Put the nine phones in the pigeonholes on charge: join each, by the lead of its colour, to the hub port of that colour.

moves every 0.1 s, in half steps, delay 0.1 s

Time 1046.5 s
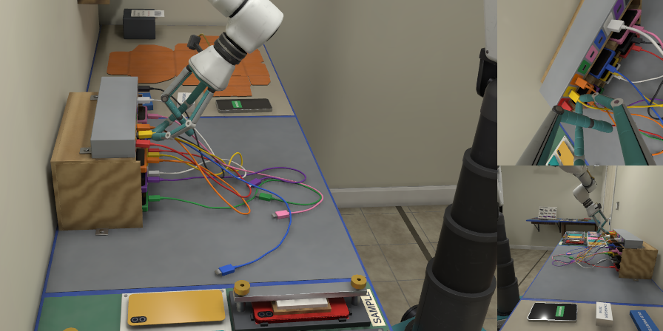C530 R463640519438578491577563512032t500553654i507502700m492502700e519554609

R487490496500502498500i499502499m503502499
R486490498i498502499m505503499
R484492498m507501499
R486494498i495495498m508495498
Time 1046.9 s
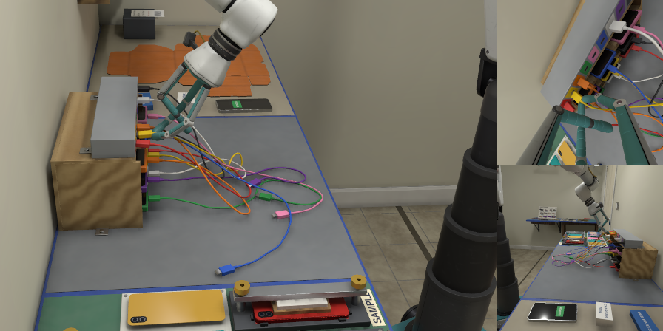C530 R462639518440579491579561511037t500553654i508508700m493508700e518554609

R483494496i492489497m509489497
R483492496i489484495m509482495
hold
R482494499
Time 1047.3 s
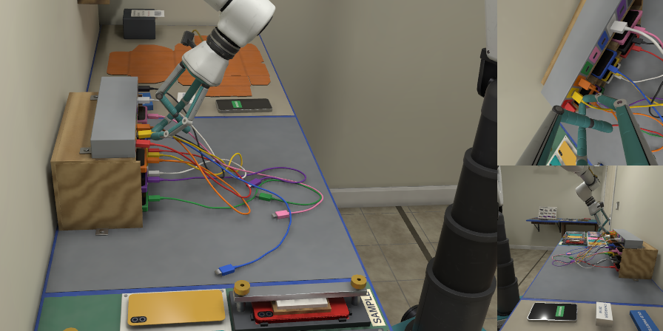C530 R461638518440580491579560511035t500553654i508505700m493506700e518554608

R484496498i495495498m501494498
Ri493493497m503492497
Ri491490496m504489496
Ri490485495m507484495
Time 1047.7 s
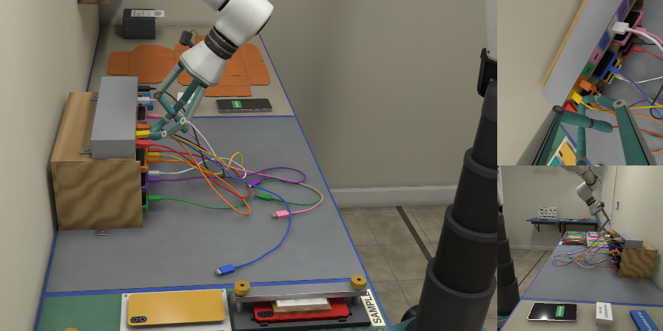C530 R460639518440580491579560511037t500553654i507508700m492508700e518554608

Ri489481494m510480494
R493494497i489478492m511477493
R498496498
R500494498
R500492500
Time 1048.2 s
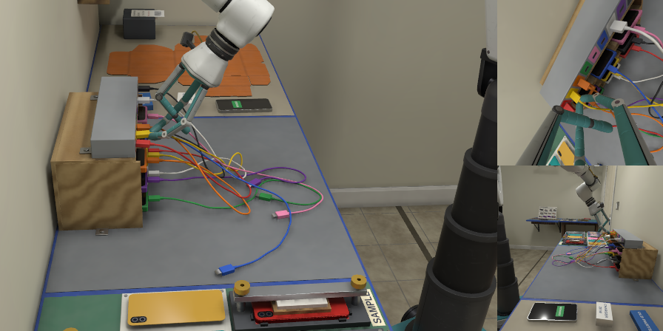C530 R461639518441580492579560511033t500553654i507503700m492503700e518554608

R498490500
hold
R496488499
hold
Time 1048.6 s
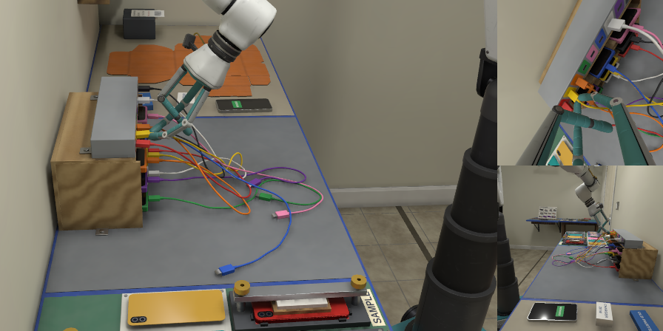C530 R462640519441580491579560511033t500553654i507498699m491498699e518554609

hold
Ri512507499m488507500
Ri509506498m489507499
Ri510506497m489506498
Ri507506501m494505500
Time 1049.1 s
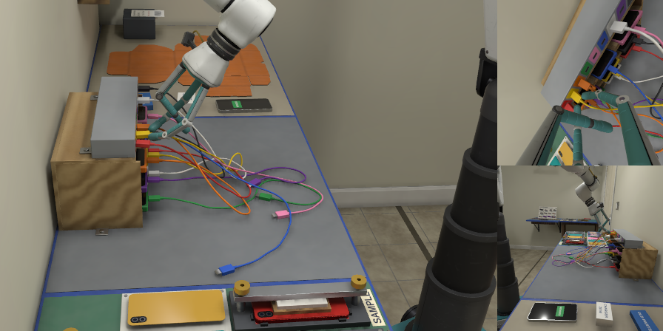C530 R461639518440579491578561511046t500553654i516504697m481504698e518554609

Ri502504502m501503501
Ri498503503m504502502
Rm505501501
hold
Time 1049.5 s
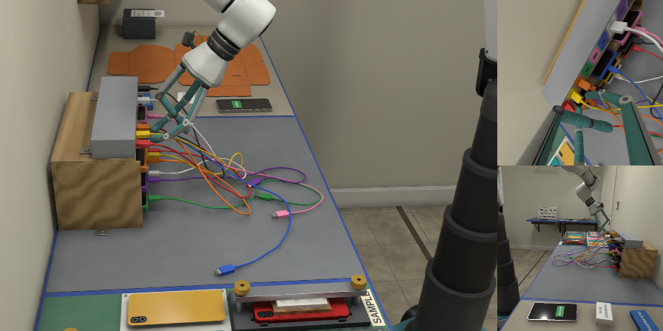C530 R461639518439579491578561511048t500553654i517508699m483508699e518554609

Ri499500500
hold
Rm500501500
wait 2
R504492499
R506484499
R508476497
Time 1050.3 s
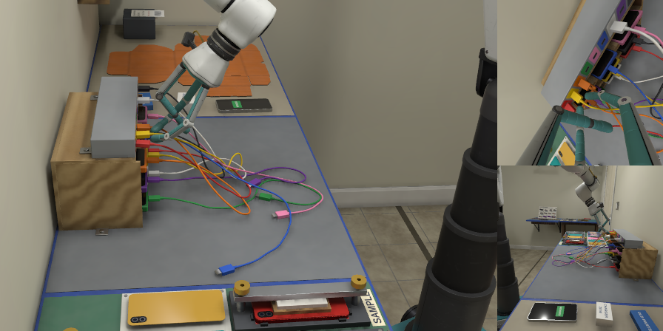C530 R461638518439579491578561511046t500553654i516508700m484509700e518554609

R511472492
R511476476502500498500
R511484462501500496500
R509496452e492496457
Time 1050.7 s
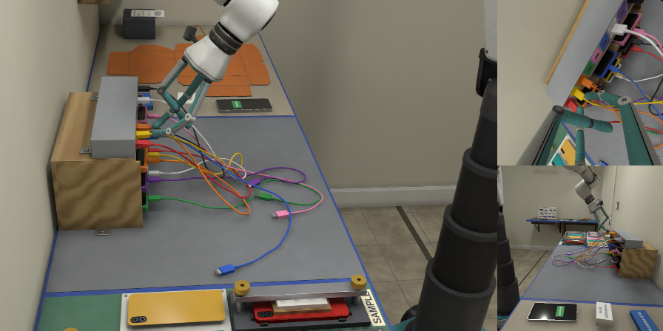C530 R462635516440580491579561511046t500553654i516508700m484509700e518553607

R507506452501500496500
R503512465
R501516480
R501518490
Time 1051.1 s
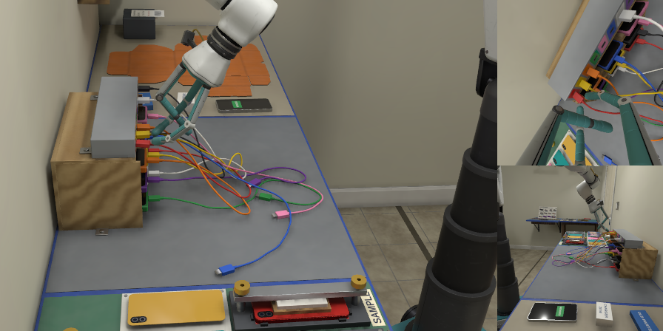C530 R463636510442581492580559511046t500553654i516508700m484509700e517552602

R499516496
R500512500
hold
R502502500
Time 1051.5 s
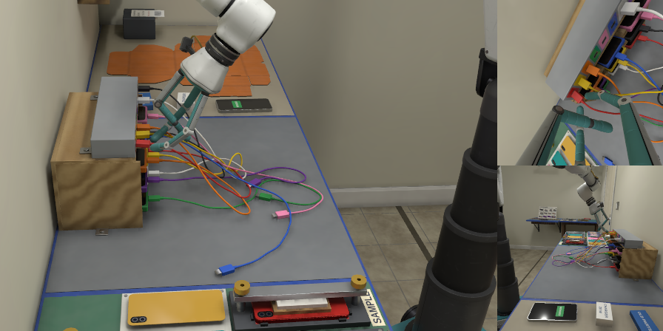C530 R462639510442581492580559512046t500553654i516508700m484509700e517554600

hold
hold
Ri490495500m510494500
hold
R504498499i492496500
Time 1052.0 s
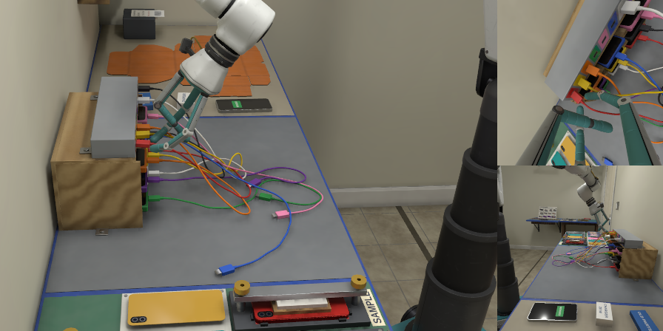C530 R462639510442581492580559511042t500553654i513507700m487508700e517554600

Ri490495498m508495498
Ri486493496m511494497
Ri483492495m514492496
Ri482490493m516492494
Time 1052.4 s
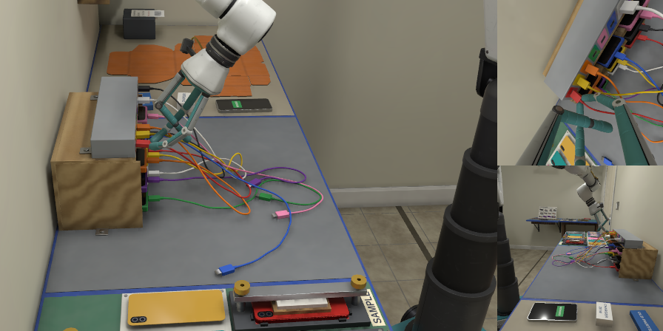C530 R463640510442581492580559512034t500553654i508505701m492504701e517554600

Ri481490492m518492493
Ri481490491m520493491
hold
hold
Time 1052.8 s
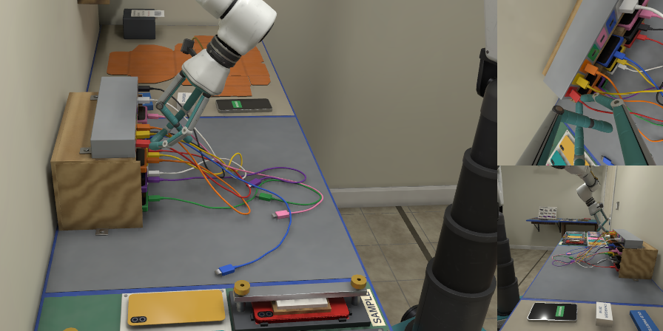C530 R463640510442581492580558512033t500553654i507503701m492502701e517554600

hold
R494494501499500496500
R494492501501500492500
R492490501502500488500
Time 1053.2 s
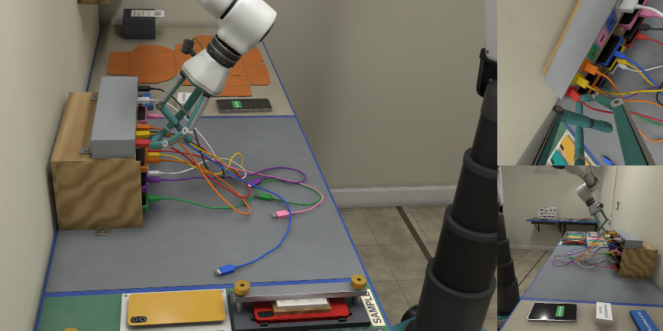C530 R463640510442581492581558512032t500553654i507502701m493502700e517554600

R492488501502500488500
R490488501
R488488500501502494500
R486490500
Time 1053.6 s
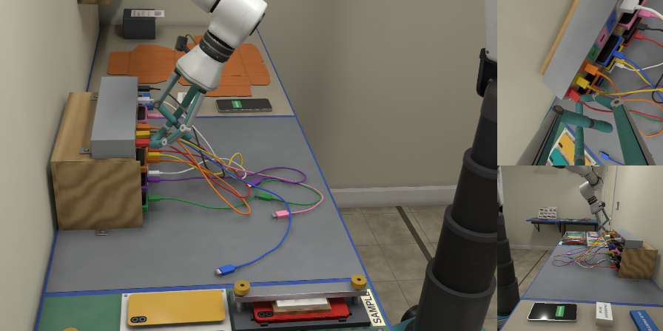C530 R463639510448585492584552512032t500553654i507503701m493502700e517554600

R484490500i498500498m503501499
R482490499i497498497m505500498
R482492499i496495496m507497498
R484492498i494489495m509492497
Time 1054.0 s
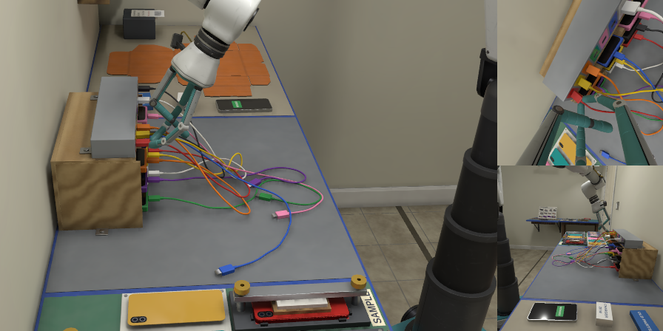C530 R461639510450586493585551512038t500553654i508509700m492508700e517554599

R484492498i492483495m510486496
Ri489477494m511480495
hold
hold
